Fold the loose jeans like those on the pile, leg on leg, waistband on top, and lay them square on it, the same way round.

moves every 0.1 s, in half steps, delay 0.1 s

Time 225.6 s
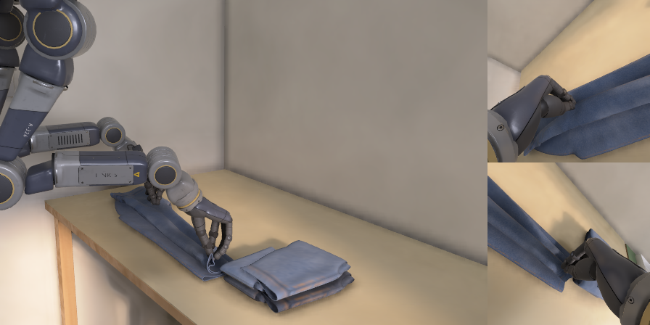C515 R481624526503600496580500560000t513547624i523549625m502553626r487547621l472549609e386574488 L436624615501600500420501440000t515456625i522447627m505451625r487451622l473449609e344580566

Lt500496498i499505498m499499500
hold
Lt500498499i500503499
Lt501498499
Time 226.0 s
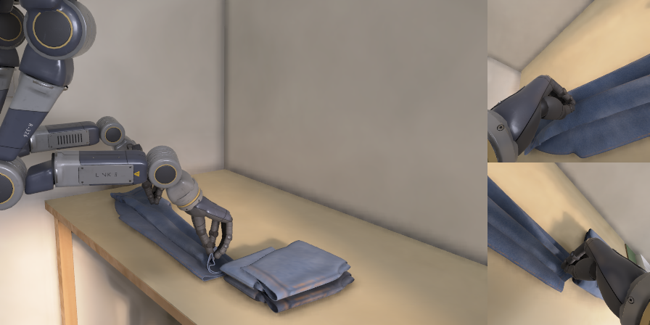C515 R481624526503600496580500560000t513547624i523549625m502553626r487547621l472549609e386574488 L436624615500600500420501440000t514457624i522448626m504450625r487449622l472447610e344580566

L498498498
hold
Lt500497499
hold
hold
hold
hold
hold
hold
hold
hold
hold
hold
hold
hold
hold
hold
hold
hold
hold
hold
hold
Lt500498499
hold
Lm501501500
Lt500497499
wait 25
L502498498498500502500i500502499m500500499r500499500l500499500
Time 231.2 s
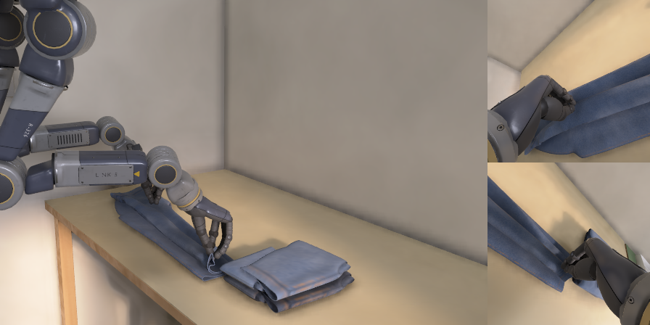C515 R481624526503600496580500560000t513547624i523549625m502553626r487547621l472549609e386574488 L436624615500600500420501440000t514457624i522448626m504450625r487449622l472447610e344580566

L503500495t500502500i500497500m500496500r500495500l500495500
L505500495498500502500t500511500i501491501m500489501r500489500l500493500
L507500494497500505500t500516500i500487501m500486500r500486500l501491500
L509502494497500505500i500489500m500489500l501492500
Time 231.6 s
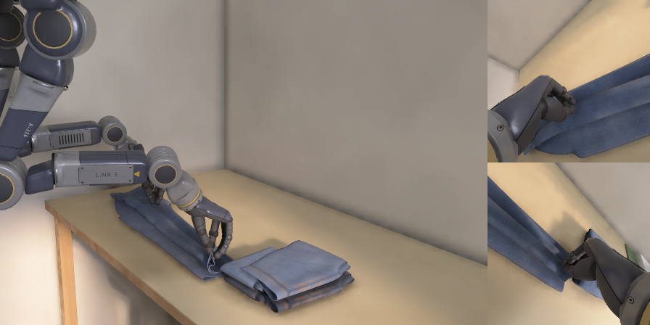C515 R481624526503600496580500560000t513547624i523549625m502553626r487547621l472549609e386574488 L437624614498600498420497440011t514466624i522440627m504441625r487439622l473440610e346581568

L507504492496500503500l500493500
L505506495496500503500t500502500l499494500
L505508495i499499499
L505514495498500502500
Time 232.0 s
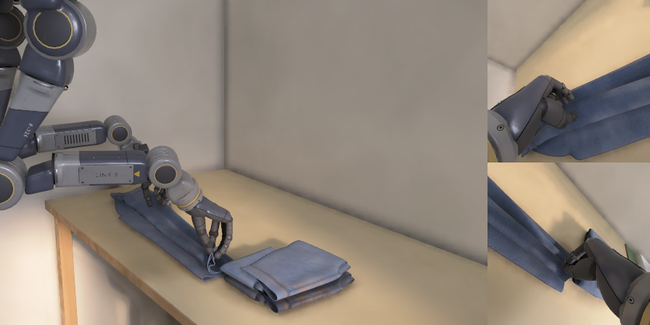C515 R481624526503600496580500560000t513547624i523549625m502553626r487547621l472549609e386574488 L439626613495600496421494440023t514473624i522434626m504435625r487434622l472433610e348581570

L503518495t501499501i499501500
L502520498i500501500
L500518498
L498516498
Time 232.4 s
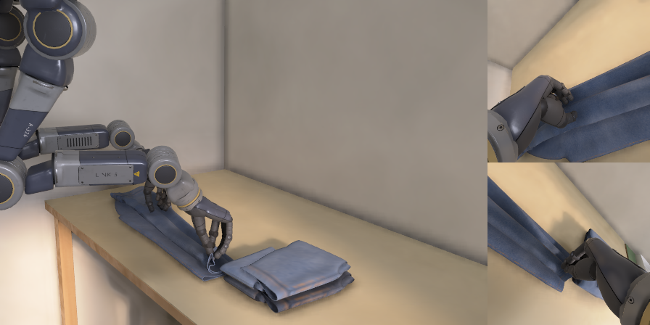C515 R481624526503600496580500560000t513547624i523549625m502553626r487547621l472549609e386574488 L440630612494600496421493440022t515472625i521435625m504435625r487434622l472432610e349581571

L498514498
hold
L498502498
hold
